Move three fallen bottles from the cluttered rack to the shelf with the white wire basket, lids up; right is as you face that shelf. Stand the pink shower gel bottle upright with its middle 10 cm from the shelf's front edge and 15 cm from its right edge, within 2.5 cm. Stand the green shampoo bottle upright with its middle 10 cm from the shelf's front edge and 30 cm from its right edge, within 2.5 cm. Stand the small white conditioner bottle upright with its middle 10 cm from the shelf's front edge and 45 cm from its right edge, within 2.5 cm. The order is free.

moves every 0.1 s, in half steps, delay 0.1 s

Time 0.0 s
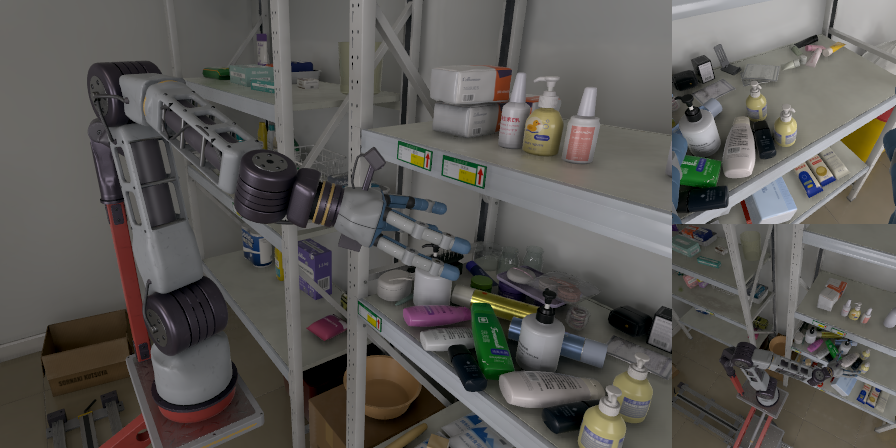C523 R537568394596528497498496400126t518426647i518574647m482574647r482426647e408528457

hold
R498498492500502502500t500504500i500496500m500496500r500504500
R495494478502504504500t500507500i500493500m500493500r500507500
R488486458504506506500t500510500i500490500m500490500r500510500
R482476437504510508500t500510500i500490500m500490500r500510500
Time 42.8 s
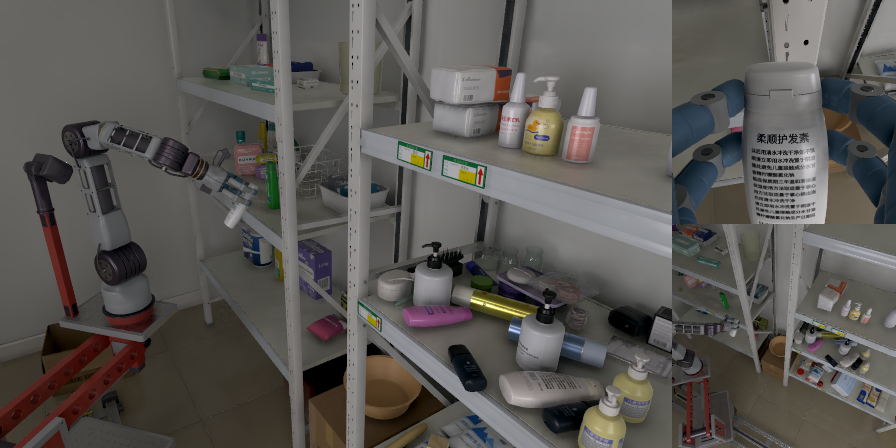C523 R429617587574558535542500409037t518473645i518526645m482530646r482470646e302579608

B544548501
B542546501
B540544501
B537541501
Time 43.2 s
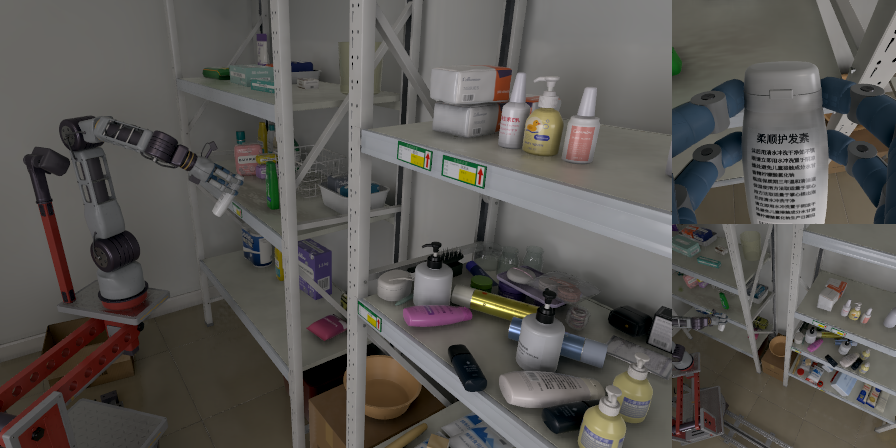C523 R414617611574558535542500409037t518473645i518526645m482530646r482470646e286579632

B535539500
B533536500
B530533500
B527529501
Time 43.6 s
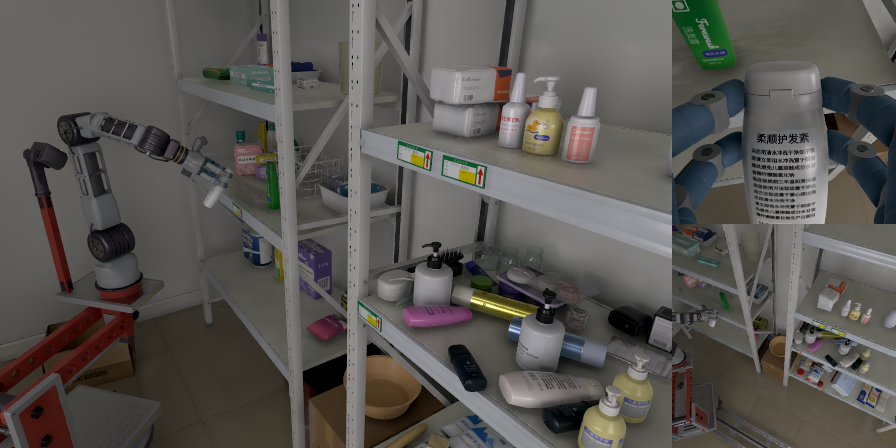C523 R401617631574558535543500409037t518473645i518526645m482530646r482470646e271579655

B524526501
B521523500
B518519500
B514516500
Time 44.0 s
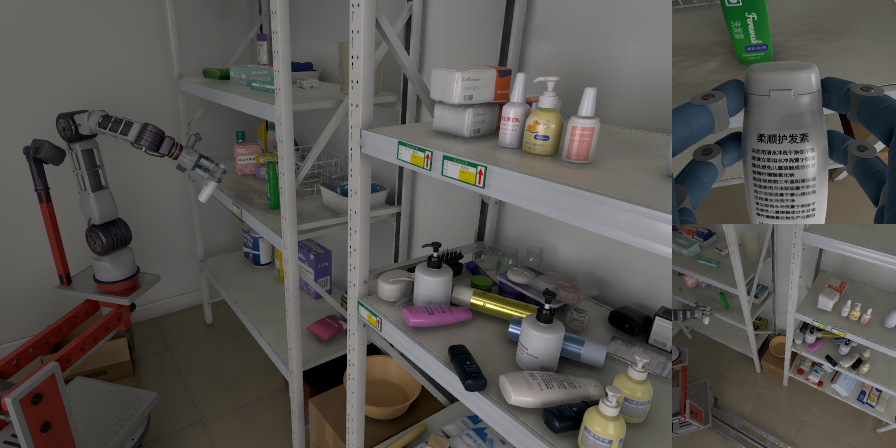C523 R393617643574558535543500410037t518473645i518526645m482530646r482470646e264579667

B511512500
B508508500
B504505500
hold
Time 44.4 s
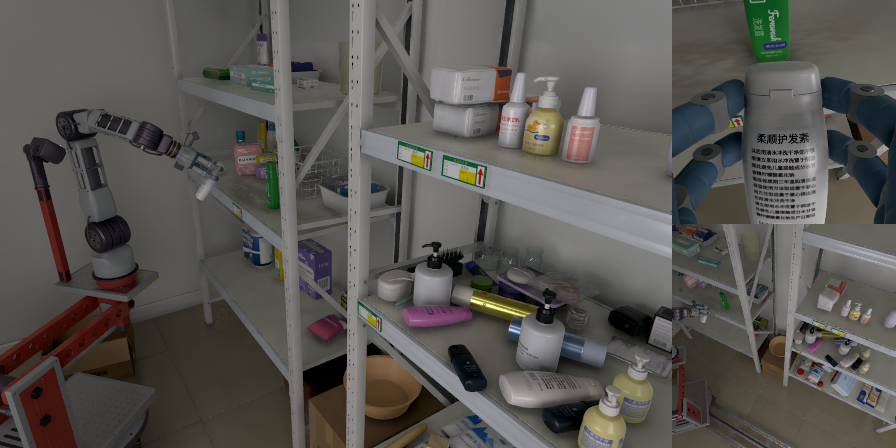C523 R390617648574558535543500410037t518473645i518526645m482530646r482470646e261579672

hold
hold
hold
R506502512502498496500
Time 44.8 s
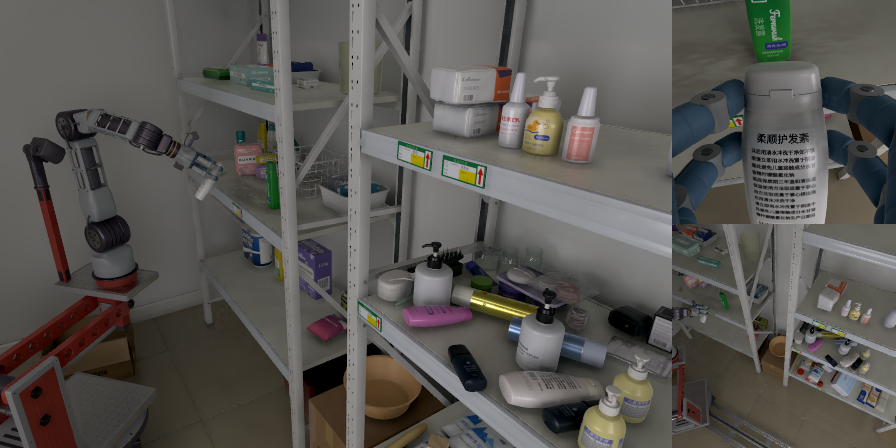C523 R390617648574558535543500410037t518473645i518526645m482530646r482470646e261579672

R511504526506494492500
R518506545510490488500
R524510559515488483500
R529512573517486479500
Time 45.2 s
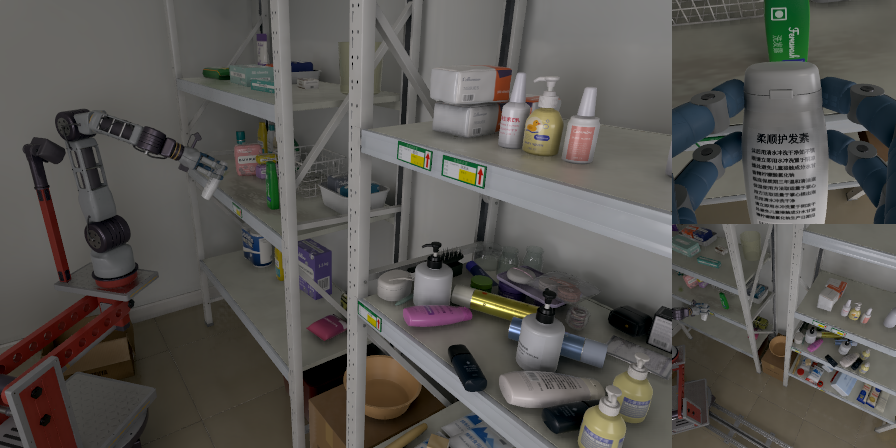C523 R394618657576548544549503413037t518473645i518526645m482530646r482470646e261579671

R531514577519486479500
R533514579519486477500
R533514581519486475500
R531516583519486475500
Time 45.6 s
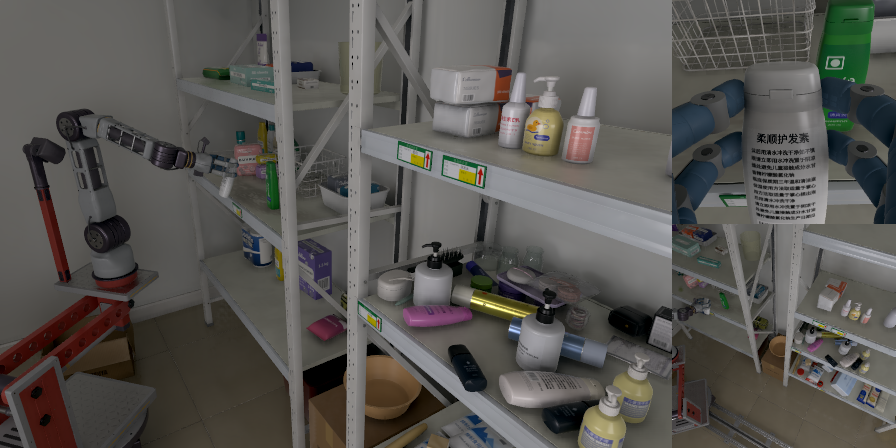C523 R401620675578527557558505419037t518473645i518526645m482530646r482470646e265579668

R531516583519486477500
R531516583519488475500
R531516585517490475500
R527516579515492475500
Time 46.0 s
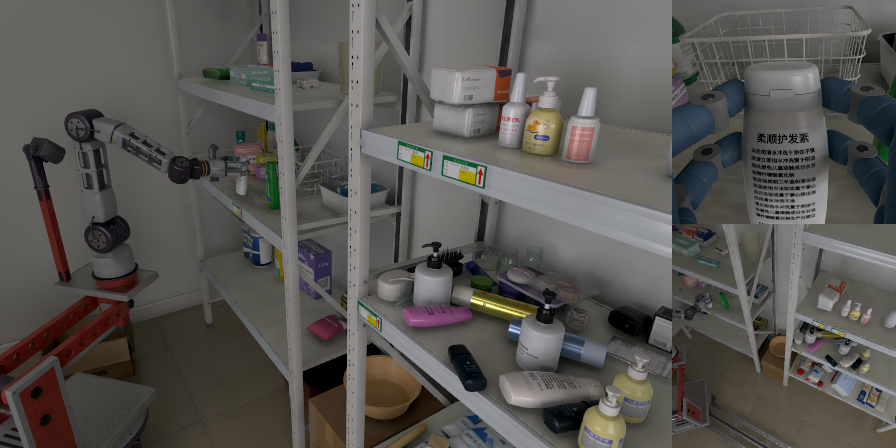C523 R408623693575505566566504425037t518473645i518526645m482530646r482470646e276579665

R524518569513494478500
R520522549511498484500
R517528531506498492500
R511526514
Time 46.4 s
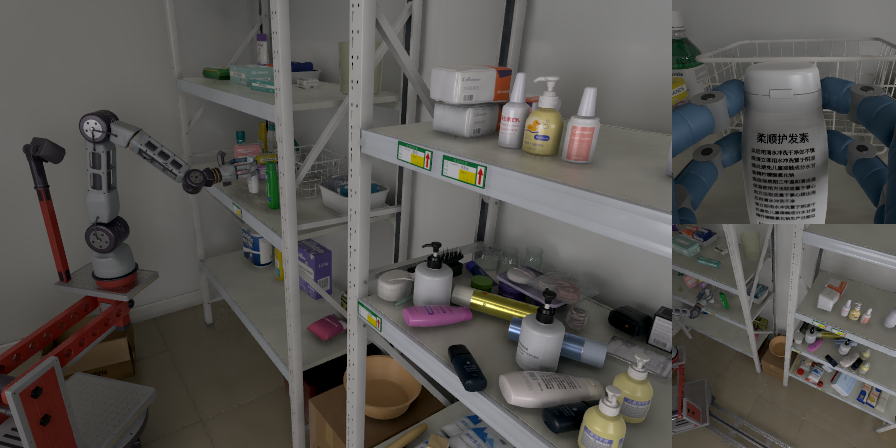C523 R412627704574492567568501426037t518473645i518526645m482530646r482470646e286580665

R506520506500500498500
R500510502
hold
hold
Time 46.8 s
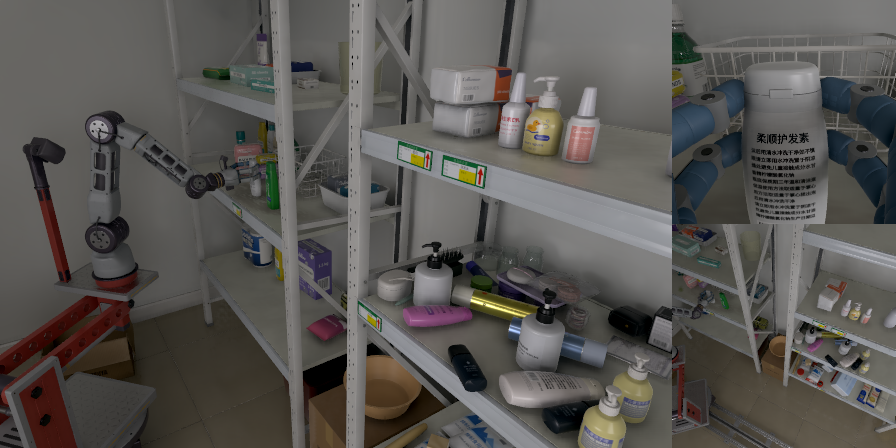C523 R413631706573491567568501426037t518473645i518526645m482530646r482470646e291580665

hold
hold
hold
hold
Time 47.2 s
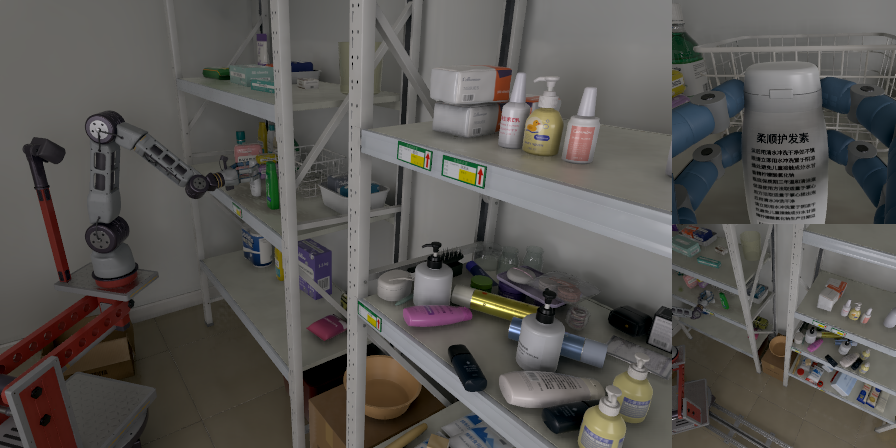C523 R413631706573491567568501426037t518473645i518526645m482530646r482470646e291580665

R500504498498500502500
R500508498496500504500
R500508500498500504500
R500508500
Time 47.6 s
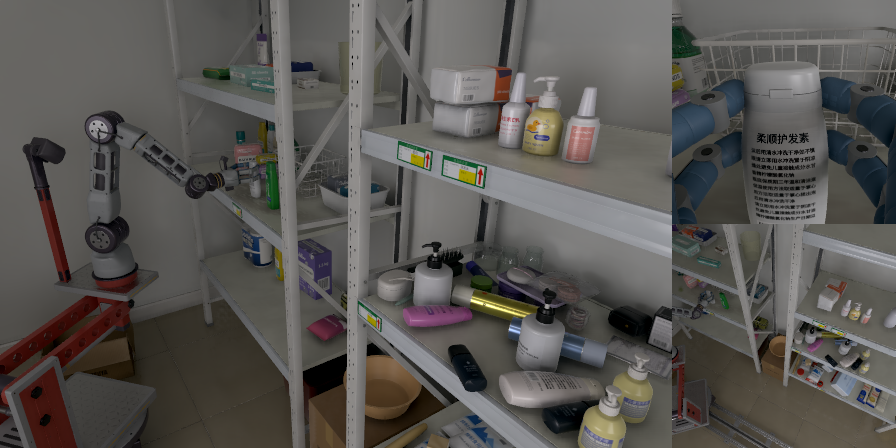C523 R413632705573493568568501426037t518473645i518526645m482530646r482470646e290580665

R500508500
R502508500
R500500500
hold
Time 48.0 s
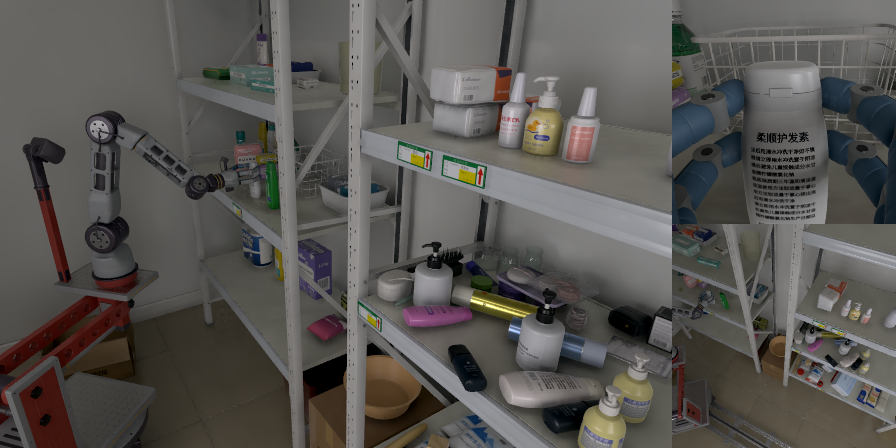C523 R413633705573493568568501427037t519473645i518526645m482530646r482470646e291580665

hold
hold
hold
hold
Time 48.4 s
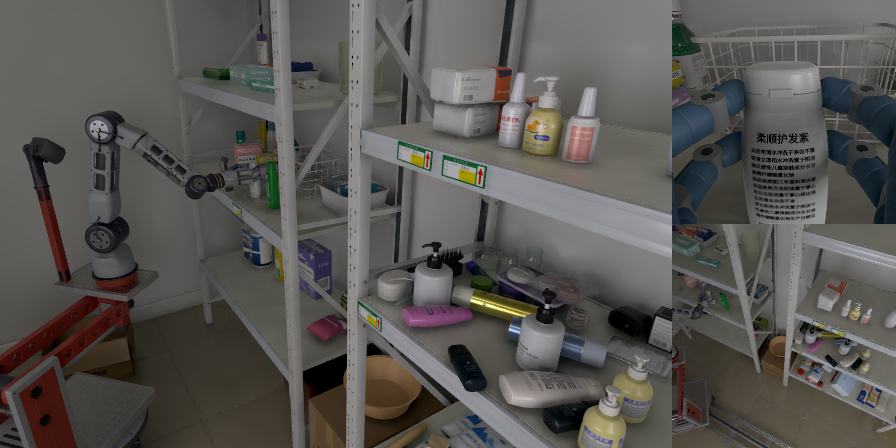C523 R413633705573494568568501426037t519473645i518526645m482530646r482470646e291580665

Rt500511497i500484495m500481495r500519495
R502500500t500501500i500498500m500498500r500502500
Rt500499500i500501500m500501500r500499500
hold
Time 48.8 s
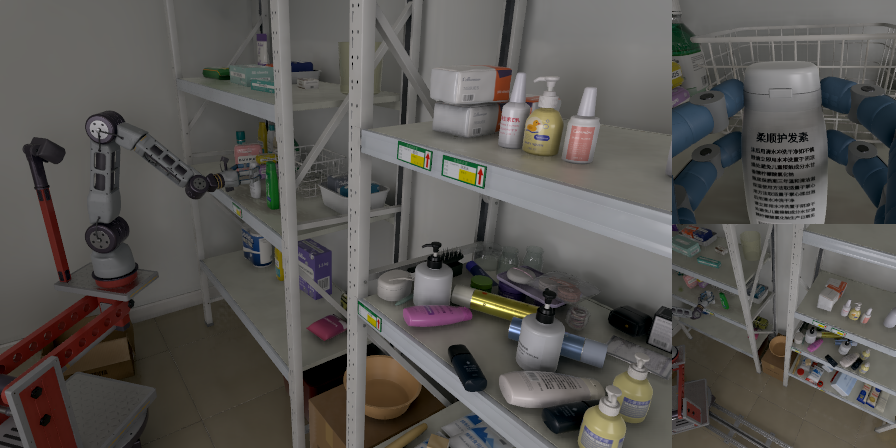C523 R413633705573494568568501426040t519471646i518527646m482531646r482468646e291580665

Rt500500499
Rt500499500i500501500m500501500r500500499
Rt500496500i500504500m500504500r500497500
Rt500496500m500504500r500496500
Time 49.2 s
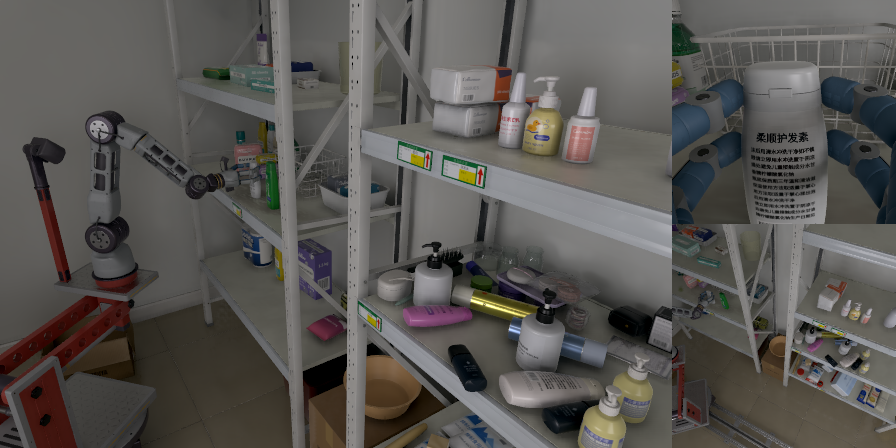C523 R413633705573494568568501426043t519470645i518529646m482533646r482467646e291580665

Rm500503500
Rt500498500i500504500m500501500r500499500
R494500494t500497501i500505501m500502501r500499501
R483498485t500493501i500508501m500505500r500495500
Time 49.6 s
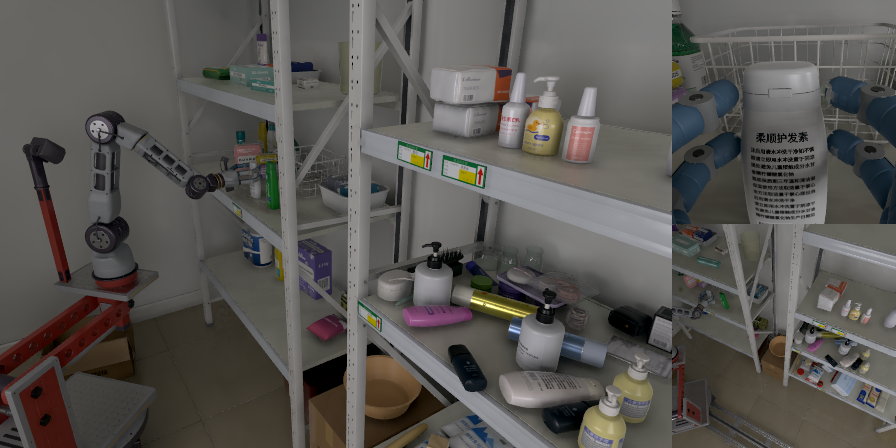C523 R413633705573494568568501426052t519466646i518534646m482536646r482464646e290580665

R475492469498500504500t500490501i500510501m500509500r500492500
R470482449494502510500t500491500i500509500m500508500r500492500
R472470431491506516500
R479462421487508522500
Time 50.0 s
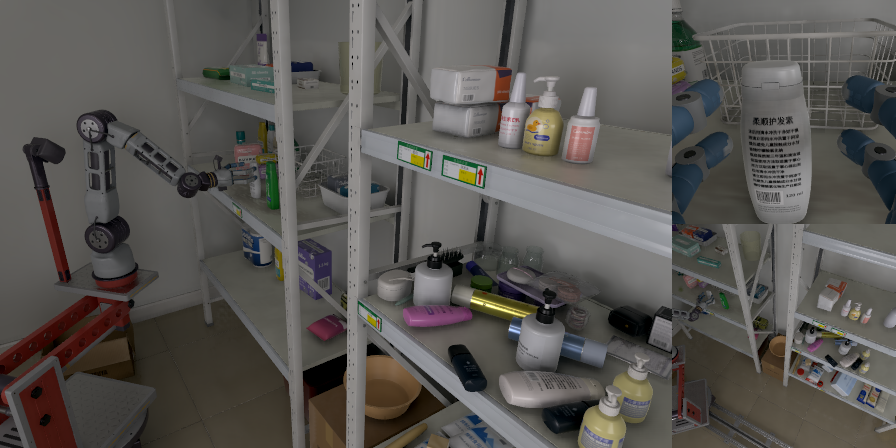C523 R408630697574499567567502426071t519456646i518543647m482544646r482456647e284579664

R483458415483512525500i500502500
R483458413481514527500m500501500
R483458415481516525500
R483458417481518525500
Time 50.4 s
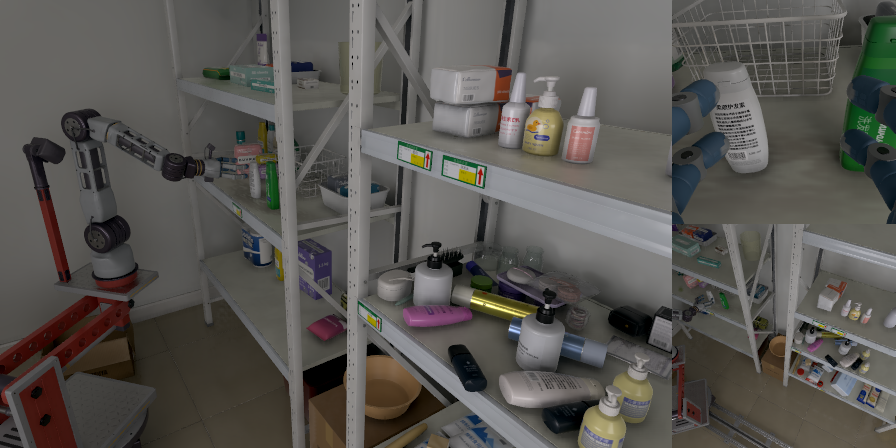C523 R403621676578523557558505419074t519455646i518545647m482545647r482455647e268579667

R483460419481518523500
R483462419481518523500
R483466427483518519500
R486472443487514516500
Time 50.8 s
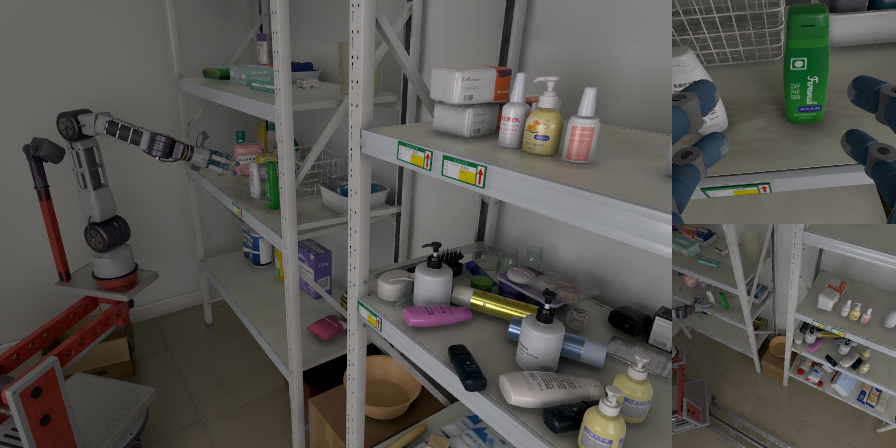C523 R400614660580541544548502412074t519455646i518545647m482545647r482455647e264579669

R491482464492510510500
R497494484
hold
hold
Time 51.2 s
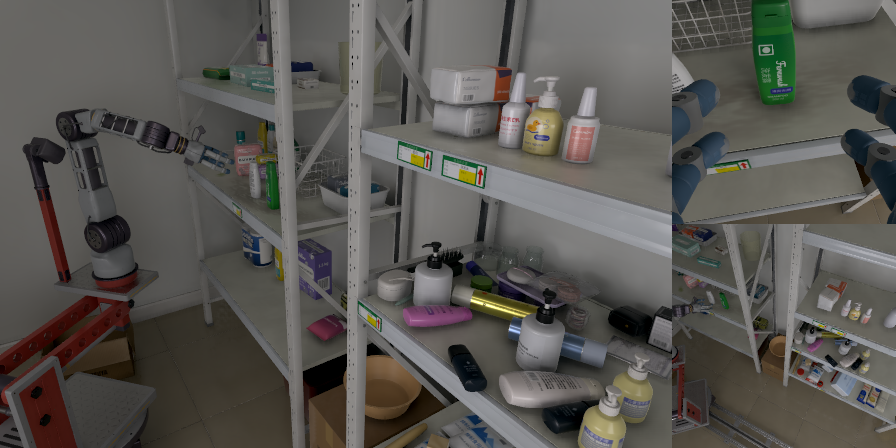C523 R398611653579548537542500409074t519455646i518545647m482545647r482455647e263579670

hold
hold
hold
B498498500
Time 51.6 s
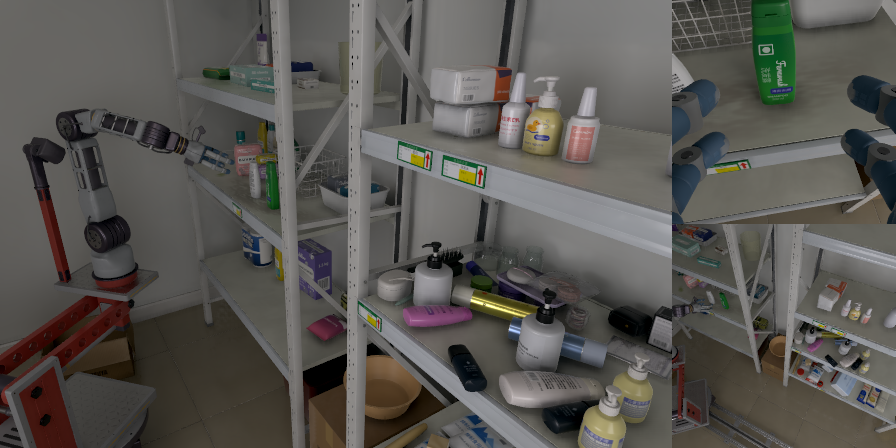C523 R398611653579548537542500409074t519455646i518545647m482545647r482455647e263579670

B495495500
B491490500
B488486500
R500500500 B483482500
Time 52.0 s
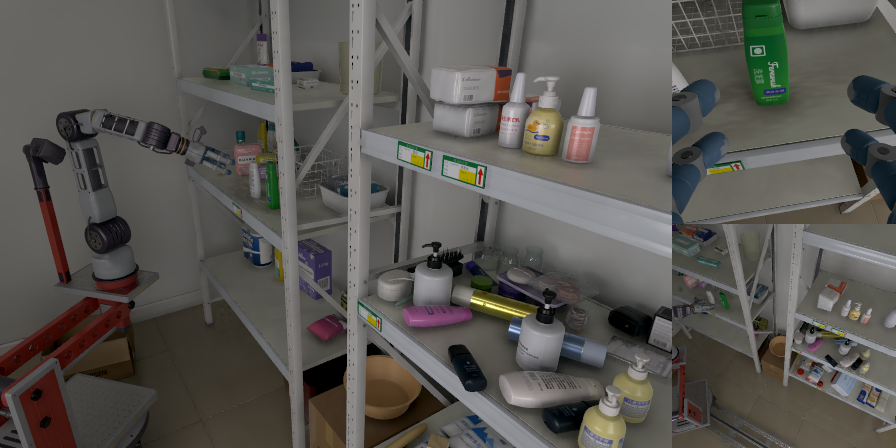C523 R401611649579548537542500409074t519455646i518545647m482545647r482455647e265579666

B480478500
B477474500
B473471500
B469467500
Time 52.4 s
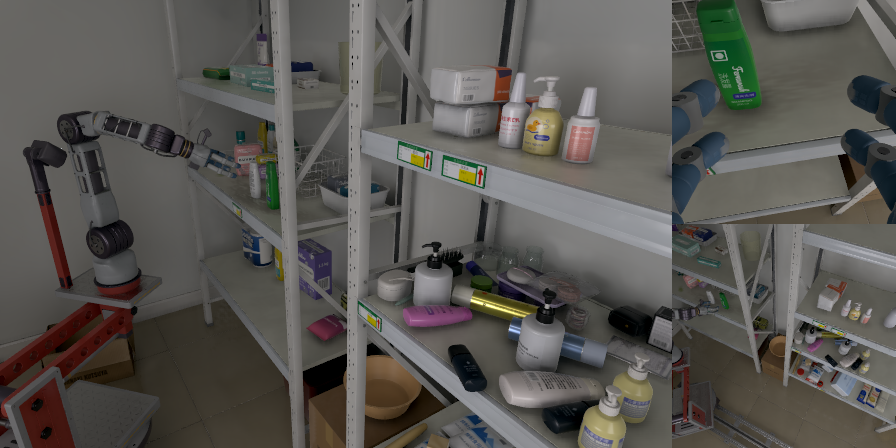C523 R409611637579548537542500409074t519455646i518545647m482545647r482455647e273579653

B467463500
B464461500
B461458500
B459455500
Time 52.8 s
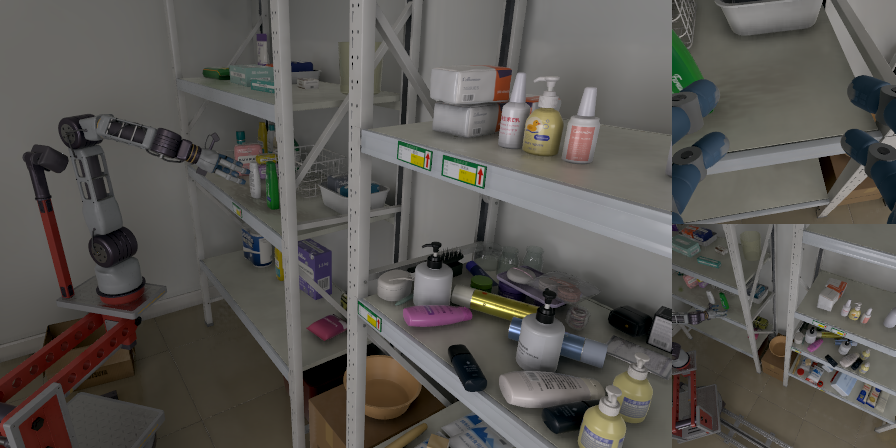C523 R419611620579548537542500409074t519455646i518545647m482545647r482455647e282579639

B457453500
B455451500
B454449500
B452448500
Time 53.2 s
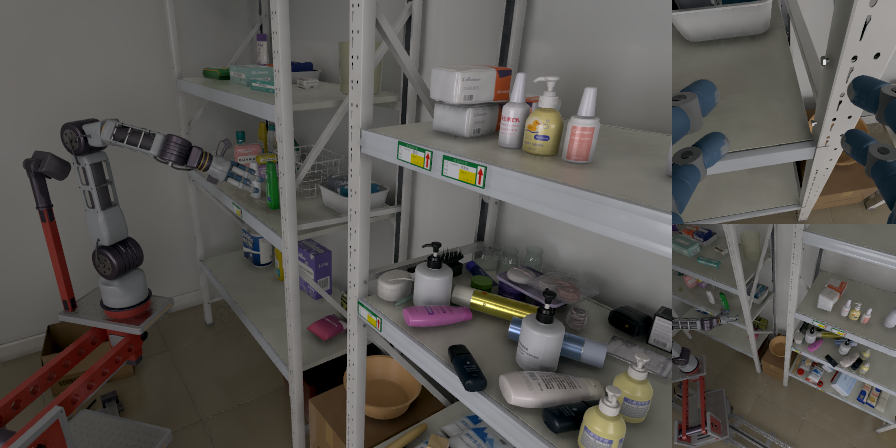C523 R437611594579548537542500409074t519455646i518545647m482545647r482455647e301579610

B451447500
B450445500
B450445500
B450445500
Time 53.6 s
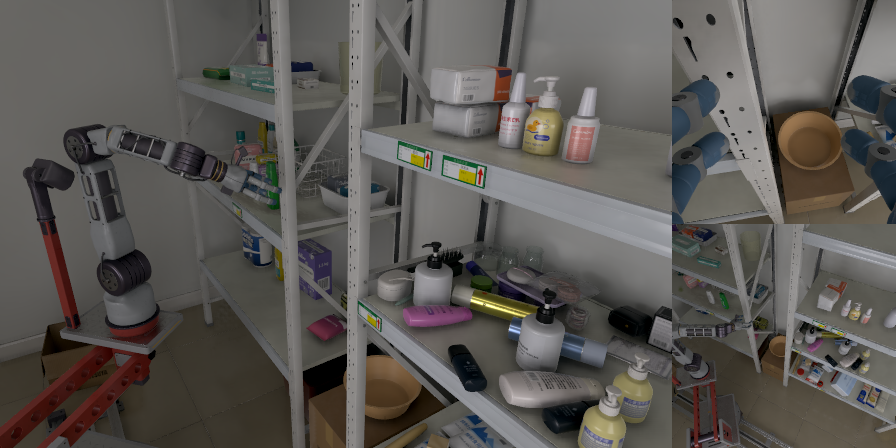C523 R452611570579548537542500409074t519455646i518545647m482545647r482455647e314579590

B450445500
B450445500
B450446500
B451448499
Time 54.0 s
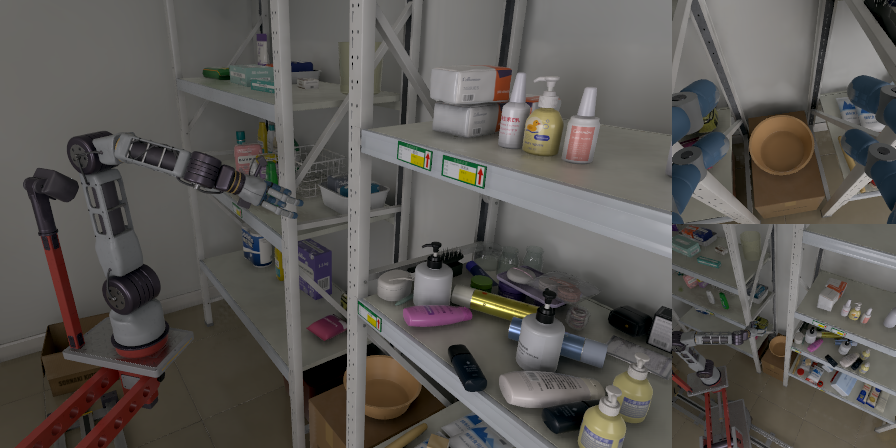C523 R471611540579548537542500409074t519455646i518545647m482545647r482455647e335579556

B453449499
B456450500
B457452501
B458455500
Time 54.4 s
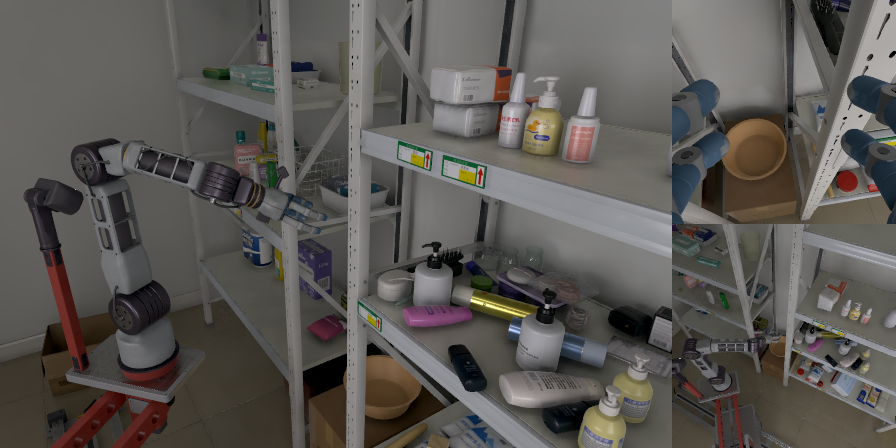C523 R486611518579548537542500409074t519455646i518545647m482545647r482455647e348579538

B461458500
R500500500 B464460500
B466463500
B469467500
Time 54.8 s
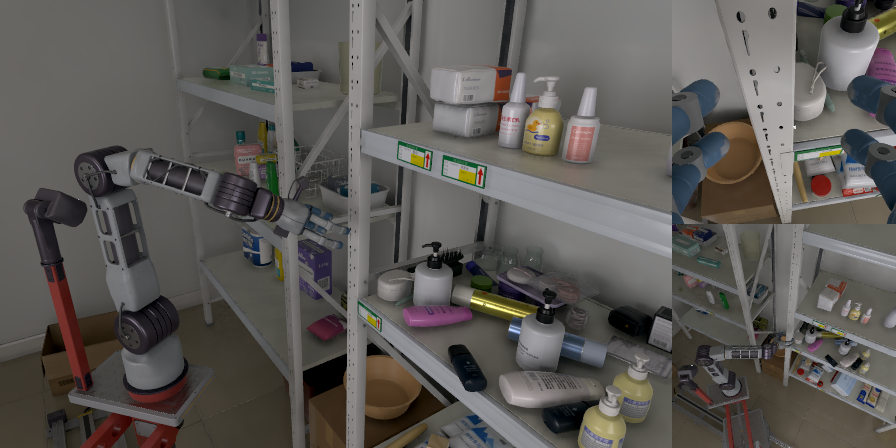C523 R500611495579548537542500409074t519455646i518545647m482545647r482455647e364579512

B473470500
B476473500
B479477500
B483482500
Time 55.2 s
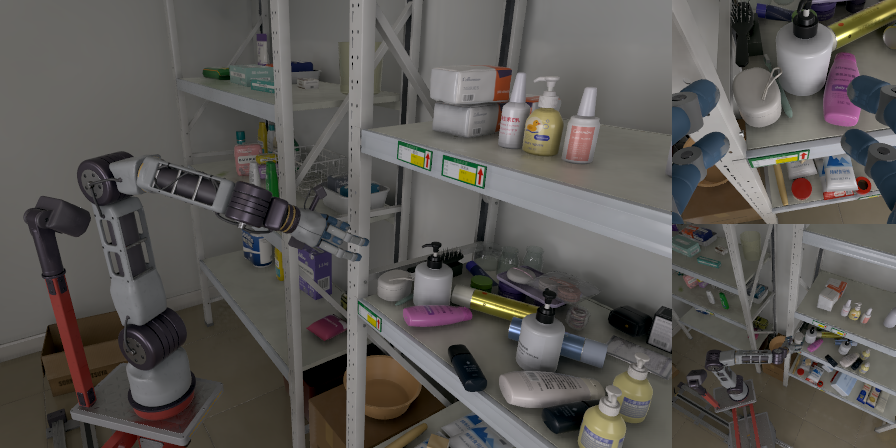C523 R509611482579548537542500409074t519455646i518545647m482545647r482455647e373579498

B487486500
B490489500
B494493500
hold
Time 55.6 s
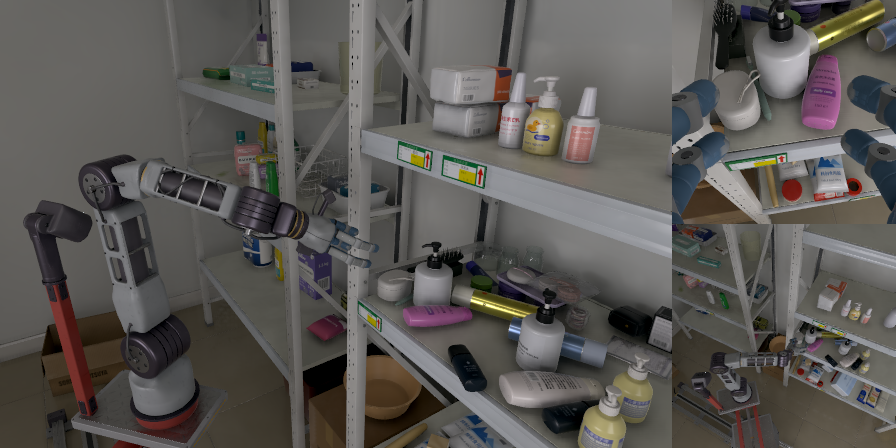C523 R512611476579548537542500409074t519455646i518545647m482545647r482455647e376579493

hold
hold
hold
R502502500
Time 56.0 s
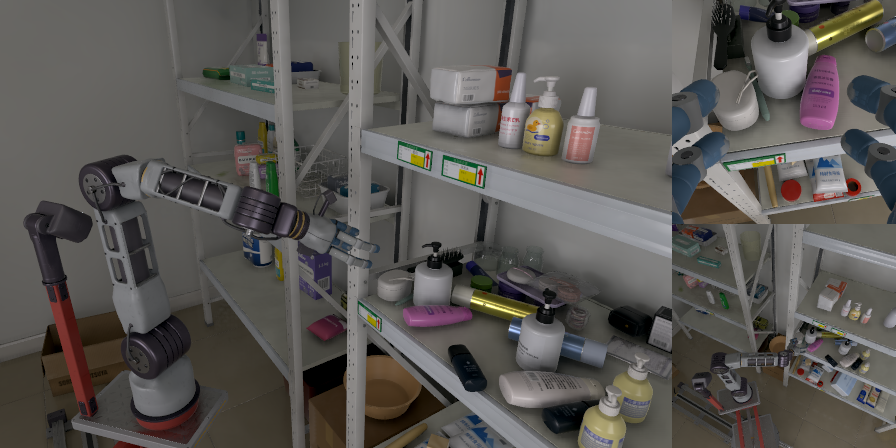C523 R512611476579548537542500409074t519455646i518545647m482545647r482455647e376579493

R510510500498502506500
R522522501498504512500
R540540501495506518500
R554556502493508524500
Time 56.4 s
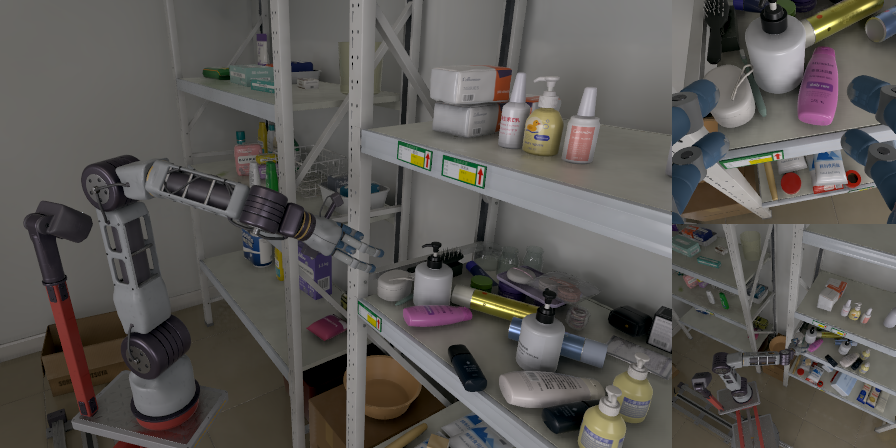C523 R515615476577553535540501409074t519455646i518545647m482545647r482455647e378579491

R564564502491512530500
R568570504489514532500
R572572505487514530500
R570572504487514528500
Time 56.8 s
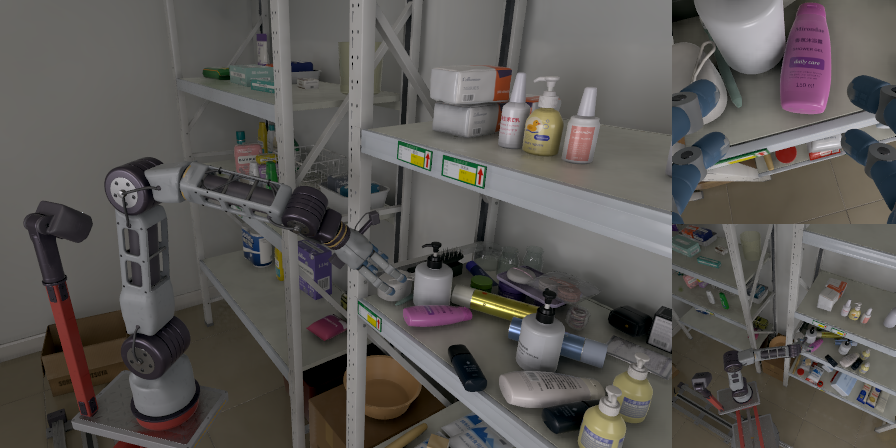C523 R531631477564573522531502405074t519455646i518545647m482545647r482455647e398580485

R562564504487514524500
R550554504487512520500
R536538503490508514500
R524526503494506510500
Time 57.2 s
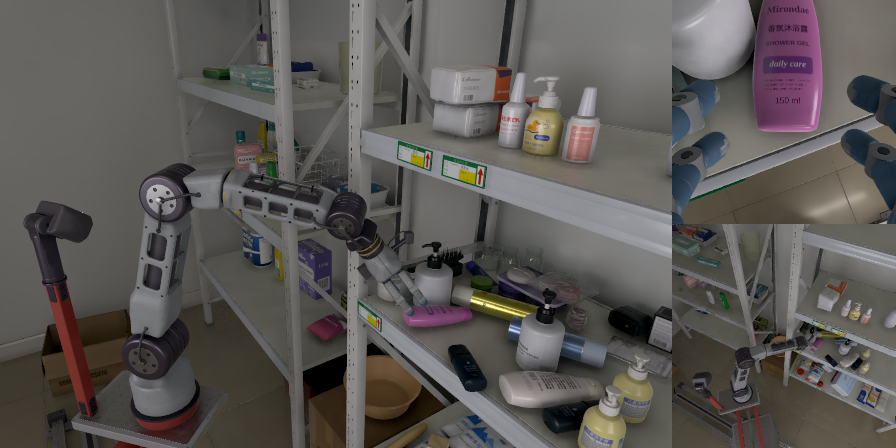C523 R541643477555583511523498403074t519455646i518545647m482545647r482455647e412582484

R512512500
hold
R500500500
hold
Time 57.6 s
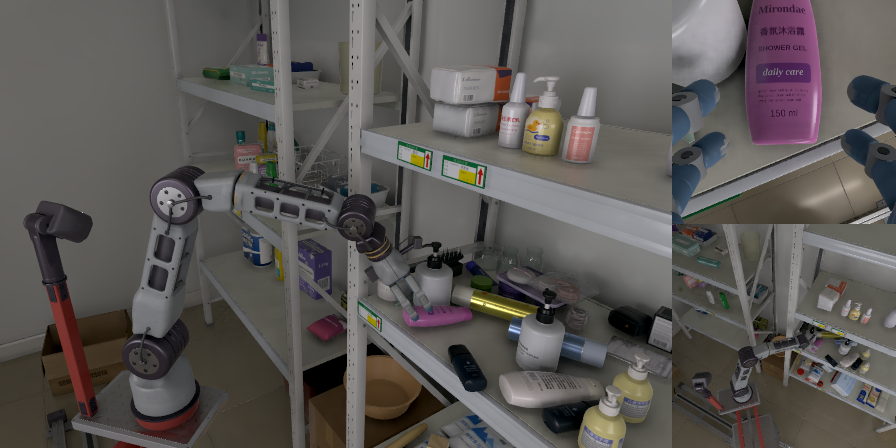C523 R543645477552585509521497402074t519455646i518545647m482545647r482455647e417583484

R500502500500500502500
R502508500498500508500
R506516502496500514500
R508526502495502518500
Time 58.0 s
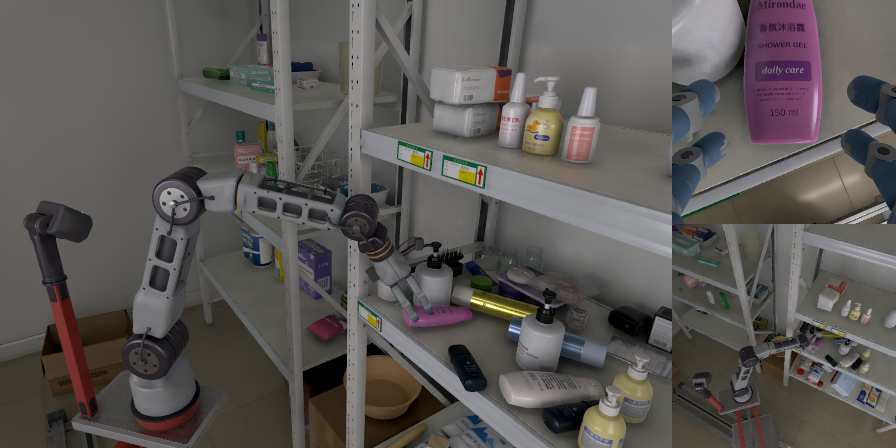C523 R544647477549587508521496402074t519455646i518545647m482545647r482455647e418584484

R510532502497502518500
R508532502498500514500
R504528500498500510500
R502520500
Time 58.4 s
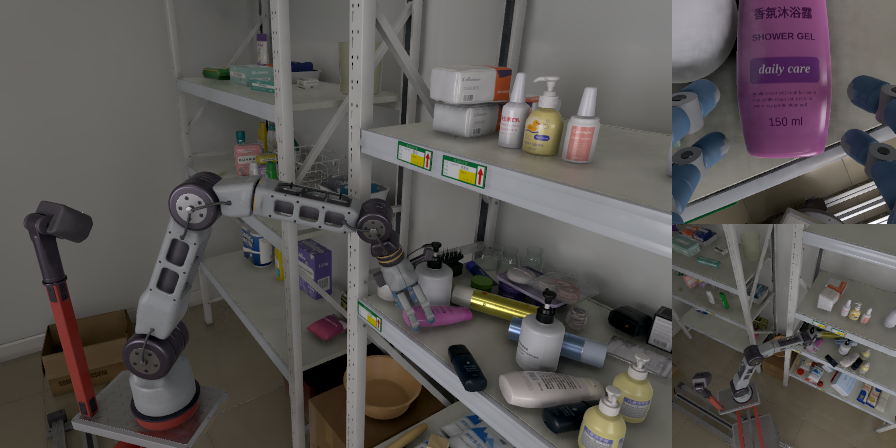C523 R545654477538592505521497402074t519455646i518545647m482545647r482455647e427587484

R500516500
hold
R500502500
Rt500502500i500498500m500498500r500502500
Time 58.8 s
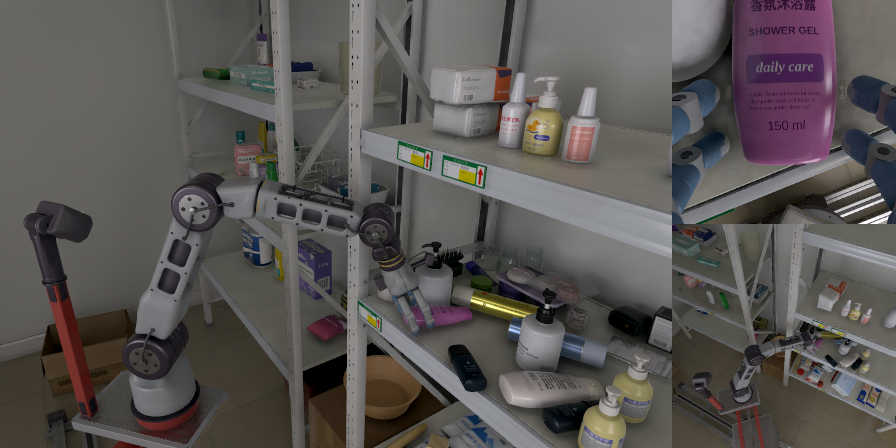C523 R545655477538593505521497402074t519455646i518545647m482545647r482455646e427587484

Rt500506500i500495500m500495500r500505500
Rt500509500i500491500m500491500r500509500
Rt500511500i500489500m500489500r500512500
Rt500511500i500488500m500488500r500512500
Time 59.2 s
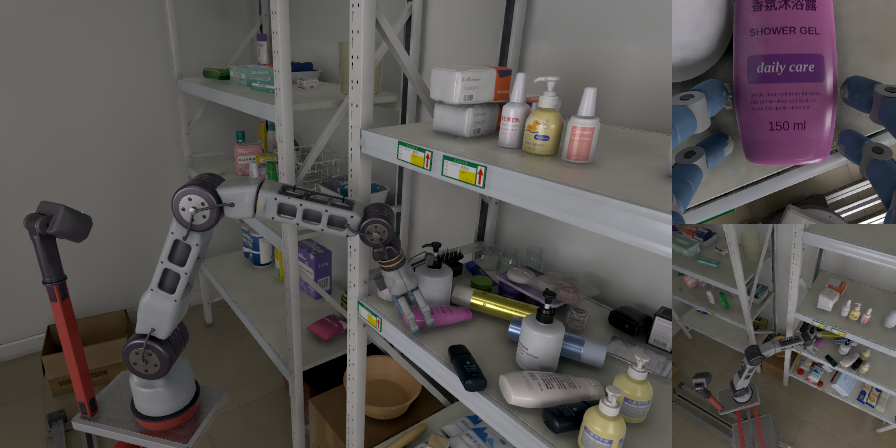C523 R545655478537593505521497402058t519464646i518538647m482538647r482461646e428587484

Rt500502500i500497500m500497500r500503500
Rt500511498i500483497m500485497r500515497
Rt500520495i500470492m500474492r500526493
Rt500525493i500465488m500469489r500531490
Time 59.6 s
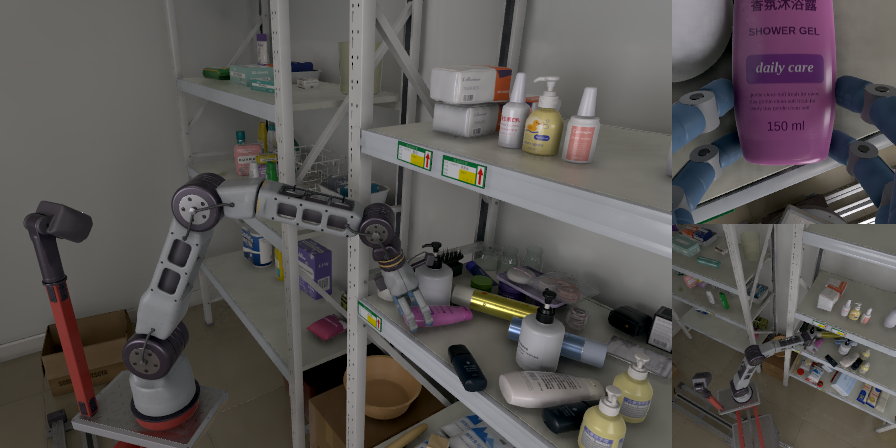C523 R545656477538592505521497402052t519466646i518534647m482529646r482471645e427587484

Rt500525493i500465489
Rt500525493
Ri500465489m500471490
hold
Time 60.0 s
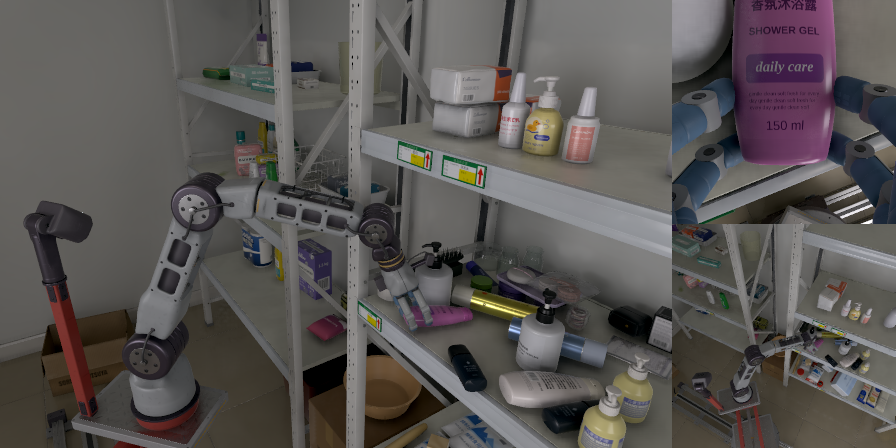C523 R545656477538592505521497402051t519467646i518534646m482528646r482472645e427587484

hold
R498500496
R494498488500500502500
R487498480
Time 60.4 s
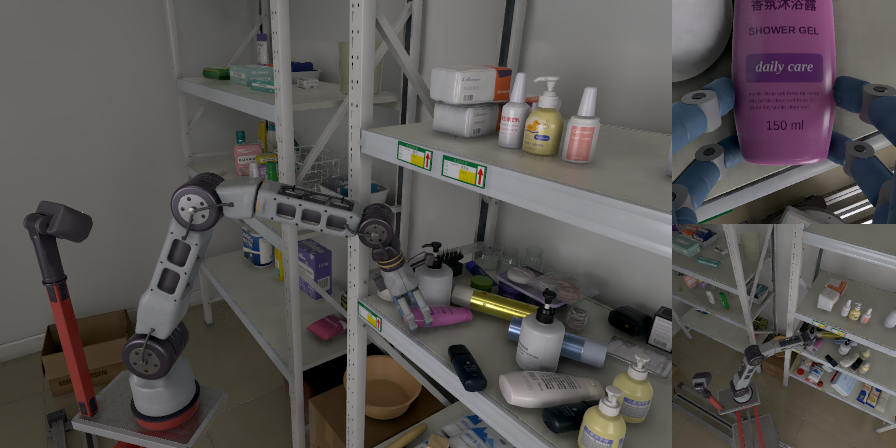C523 R544655476538592505521497402051t519467646i518534646m482528646r482472645e427587484

R483498473
R483498469
R483500469
R485502475
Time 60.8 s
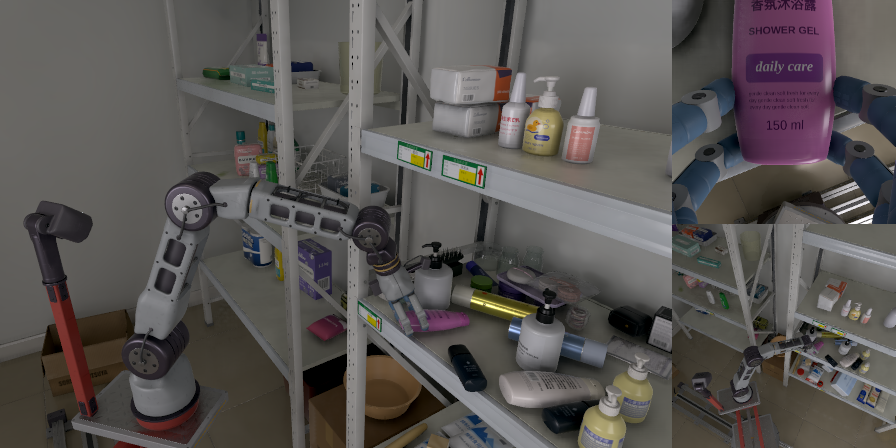C523 R541655471538592505521497402051t519467646i518534646m482528646r482472645e425586482

R489504482
R494504490t499519495i500472492m500478493r500521494
Rt499505499i500490498m500496499r500503499
Rt499492500i500506500m500512501r500488501
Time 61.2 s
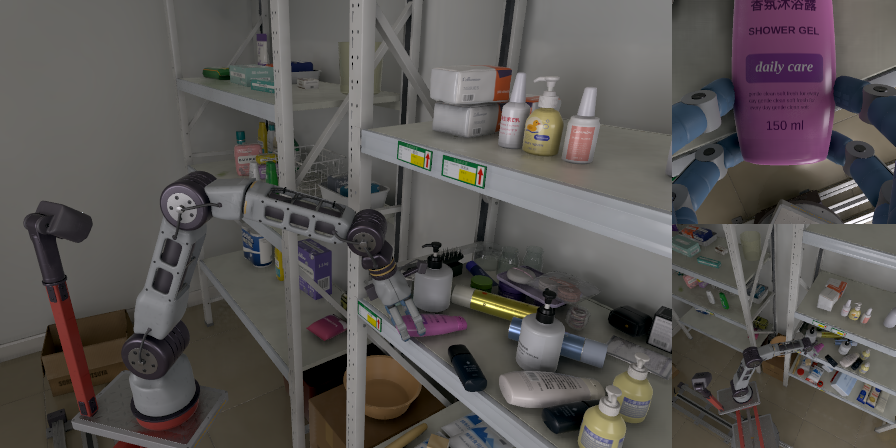C523 R539656468538592505521497402052t519466646i518534646m482529646r482471646e423586481

Rt500490500i500510500m500516501r500484501
Rt500489500i500511500m500517500r500483501
Rt500494500i500507500m500508499
Rt500499500i500502500m500502500r500491500
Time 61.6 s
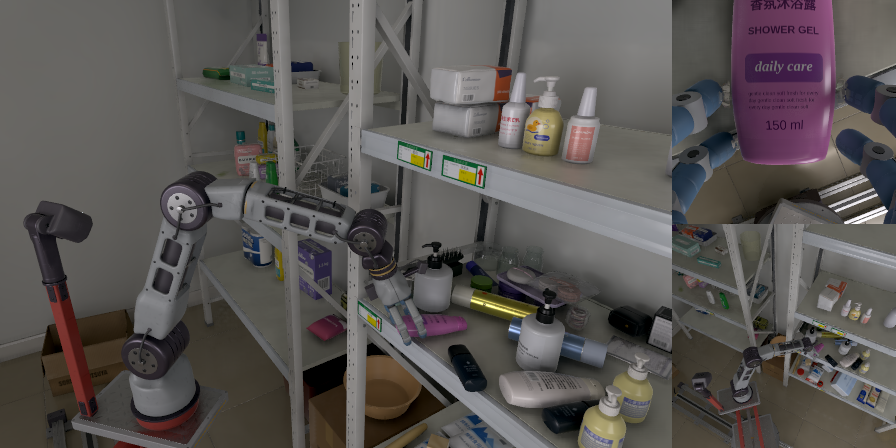C523 R539655468537593505521497402073t518455646i518544646m482545646r482457646e423586481

Rt500500501i500501500m500501500r500492500
R504502502498500506500t500499500r500492500
R510502502498500512500t500499500
R522500505495500520500r500497500
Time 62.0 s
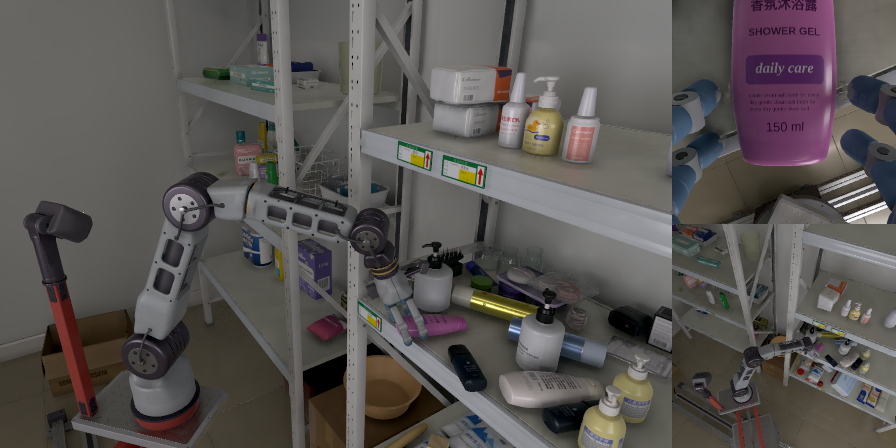C523 R540656468534594504521497402074t518455647i518545646m482545646r482451646e424586481

R530500507493500526500r500501500
R538502509493500528500r500505500
R540502507495502526500
R536504507497502518500r500504500
